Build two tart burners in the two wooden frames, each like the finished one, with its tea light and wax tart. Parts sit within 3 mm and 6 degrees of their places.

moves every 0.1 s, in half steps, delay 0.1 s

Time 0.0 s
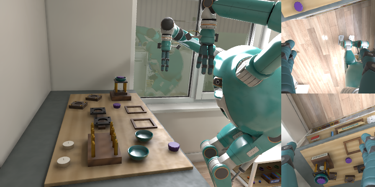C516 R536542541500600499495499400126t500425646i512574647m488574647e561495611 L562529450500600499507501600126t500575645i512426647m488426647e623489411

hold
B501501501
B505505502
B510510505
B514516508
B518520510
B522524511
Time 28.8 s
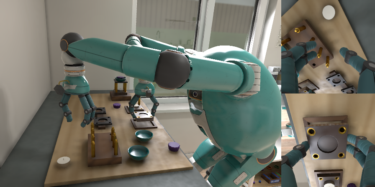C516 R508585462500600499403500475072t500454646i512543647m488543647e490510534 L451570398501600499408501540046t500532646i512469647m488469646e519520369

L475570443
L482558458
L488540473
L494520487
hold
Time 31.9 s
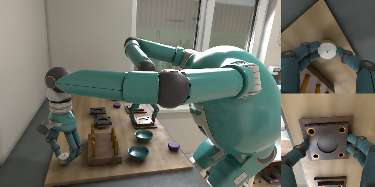C516 R509592463500600499403500477074t500453646i512544647m488545647e489514533 L447588385500600500409500541030t500524645i512477647m488476646e520527366

Rt500496500i500505500m500505500 L534406544500498500500
R499496503t500496500i500506500m500506500 L541416554502496499500
R493482510 L552450569501496497500
R484464518t500498500i500503500m500503500 L562486582499496498500e509482492
R466458537 L566504587499496498500
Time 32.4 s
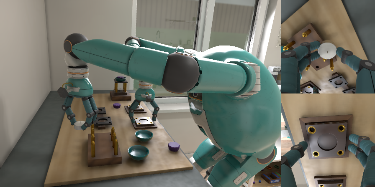C516 R508591464500600499403500477084t500449646i512550647m488550647e490514535 L457569398500600500408500538030t500524645i512477647m488476646e523519364

R448462556t500499500 L567508589
R438474568 L567514589501496497500
R433482575 L567514589500494500500
R430488579502500499500 L567520589
R429490577 L564526586502496499500
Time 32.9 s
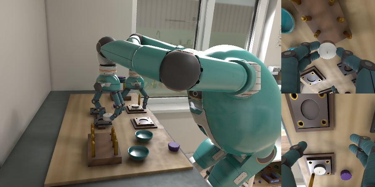C516 R492582481500600499403500477086t500448646i512551647m488551647e495510557 L477572424499600499406500534030t500524645i512477647m488476646e522519366

R431488576 L564530586501496497500
R431488576e528496555 L564528586499496498500e472504541
R430488579 L564528588500496500500
R431488576 L565528585500496500500
R431488576 L562526582502496499500
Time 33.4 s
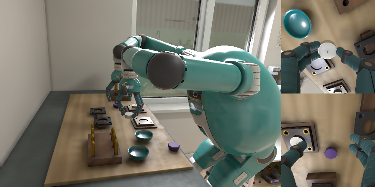C516 R475579500501600499403501477086t500448646i512551647m488551647e501510570 L494579445500600499405500531030t500524645i512477647m488476646e516521374

R431492576 L557526576501496497500
R431494576 L543522558500496500500
R431496576e508504514 L530520539
R434498573e506500508 L514512518
R439504566502498499500 L504504505
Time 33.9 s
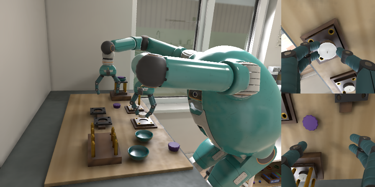C516 R455577522501600499403500477086t500448646i512551647m488551647e506512577 L508585463500600499404500528030t500524645i512477647m488476646e509524389

R454510550
R472514532 L500500500502500499500
R487510515
hold
hold
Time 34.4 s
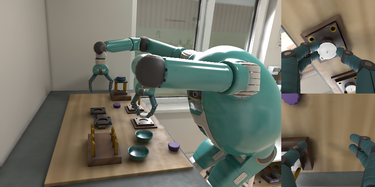C516 R446579532501600499403501476086t500448646i512551647m488551647e505514577 L508586463500600500404500528030t500524645i512477647m488476646e509524389

R500500500
hold
L500510500
L500520500497500499500
L500522500
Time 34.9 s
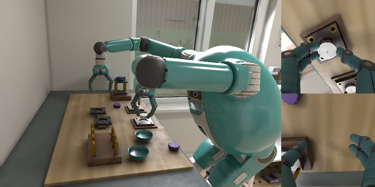C516 R446579532501600500403501476086t500448646i512551647m488551647e505514577 L508587463500600500404500528030t500524645i512477647m488476646e509525389

L500516500500500500500
L500510500
L500508500
hold
hold
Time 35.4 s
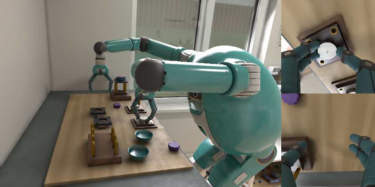C516 R446579532501600500403501476086t500448646i512551647m488551647e505514577 L508591463501600500404501528030t500524645i512477647m488476646e508527389

hold
Lt500496499i500504499m500503499
L500500500500498500500t500499500i500501500m500501500
Lt500502500i500498500m500498500
L500500500500500500500t500503500i500497500m500497500
L499500498500502500500t500504500i500496500m500496500
L499496498t500506500i500494500m500495500
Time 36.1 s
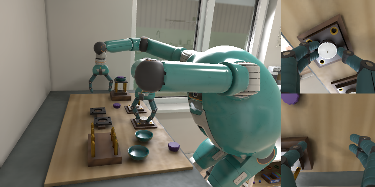C516 R446579532501600500403501476086t500448646i512551647m488551647e505514577 L508591463501600500404501528035t500527645i512474647m488474646e508527389

L499478498
L495458493i500497500
L479454468499498498500
L464462437498494496500t500495500i500505500m500504500
L454468420500494496500t500488500i500512500m500511500
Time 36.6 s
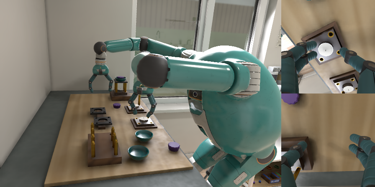C516 R446579532501600499403501476086t500448646i512551647m488551647e505514577 L505583458501600499404502527045t500532646i512469647m488470646e510523386

L451474412499494494500t500496499i500503499m500502500e537480434
L450476411498492495500t500498500i500503500m500502500e535486441
L448476411498492496500t500496500i500504500m500505500e534492448
L451478412498494496500t500495500i500504500m500503500e531496456
L448476411498494496500t500498500i500503500e528486464
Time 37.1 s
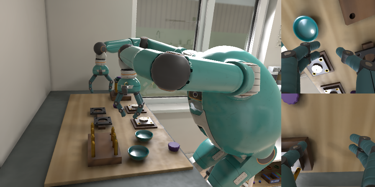C516 R446579532501600500403501476086t500448646i512551647m488551647e505515577 L491576435506600499402506520029t500523645i512477647m488477646e519520369

L452486414498494495500t500499500i500502500m500501500
L455492422500494496500t500496499i500504499m500504499
L466504443499496498500t500499500i500501500m500501500
L478510464499498498500t500496499i500503499m500503499
L490508482t500499500i500501500m500500501
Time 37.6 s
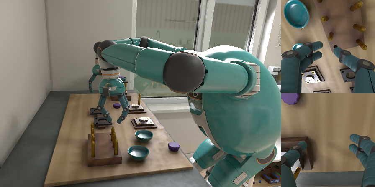C516 R446579532501600500403501476086t500448646i512551647m488551647e505514577 L480574415510600499402510516022t500520645i512481646m488480646e525519362

L498504495t500496499i500503499m500502499
Lt500502501i500499501m500500501
hold
L501502502i500498501
L501508502499498503500
L501518502
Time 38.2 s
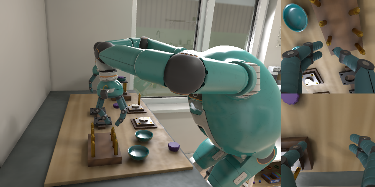C516 R446579532501600500403501476086t500448646i512551647m488551647e505514577 L479575414510600498402510515022t500520646i512481647m488481647e525520361

L500530500
L500538500t500495500i500505500m500505500
L500530500m500506500
L500518500t500494500i500506500
Lt500494500i500506500m500506500
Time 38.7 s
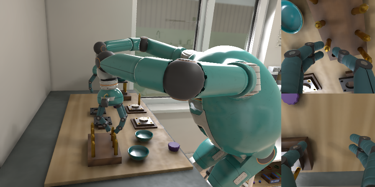C516 R446579532501600500403501476086t500448646i512551647m488551647e505514577 L479582414509600498402509515014t500516646i512485647m488485647e525523361

Lt500495500i500506500m500506500
L500500500t500495500i500506500m500506500
Lt500499500i500501500m500506500
Lt500498499i500503499m500503499
Lt500495498i500505498m500502499
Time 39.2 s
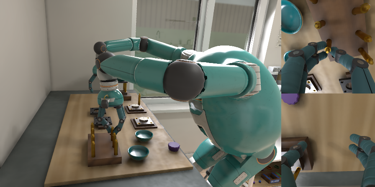C516 R446579532501600500403501476086t500448646i512551647m488551647e505514577 L479583414509600498402509515004t500512646i512488648m488492647e525523361

Lt500492497i500508497m500503498
hold
L500496500i500509497m500503499
L500476500m500502499
L500450500
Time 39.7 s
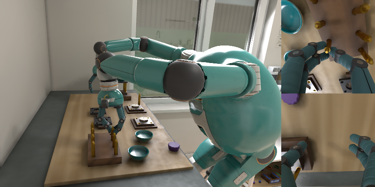C516 R446579532501600500403501476086t500448646i512551647m488551647e505514577 L479582414509600498402509515001t500510646i512489648m488496645e525523361

L500424504
L501416517
L504446555500496500500
L508486593500494500500e463486551
L509506610500492500500
